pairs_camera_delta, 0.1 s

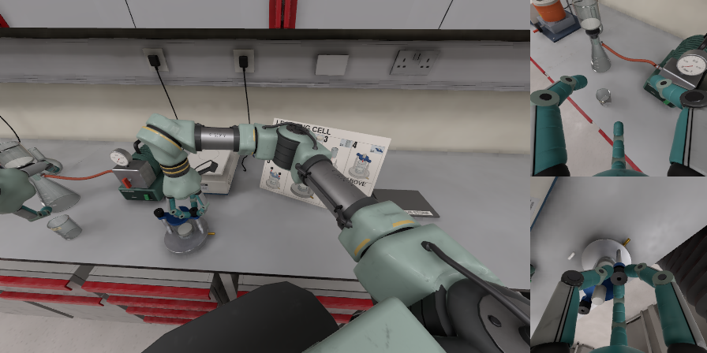R -210 99 518, -1 76 65, 20 63 -75, 20, tips 0 -17 146, 16 9 146, -16 10 146. L -564 29 426, -50 2 86, 51 -80 31, 100, tips 0 58 147, 50 -29 147, -50 -29 147. Base. Head -24 40. Camera 546, 0 -76 -65

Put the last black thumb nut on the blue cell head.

R: position x=-1 y=-2 z=-2 rotation rx=+0.0 ry=-15.5 rz=-13.2 grip=+1 thumb thumb_x=+0 thumb_y=-2 thumb_z=+0 index index_x=+1 index_y=+1 index_z=+0 middle middle_x=-1 middle_y=+0 middle_z=+0 | L: position x=+0 y=+0 z=+0 grip=+1 thumb thumb_x=+0 thumb_y=+0 thumb_z=+0 index index_x=+0 index_y=+0 index_z=+0 middle middle_x=+0 middle_y=+0 middle_z=+0 | base forward=+0 left=+0 turn_left=+0.0
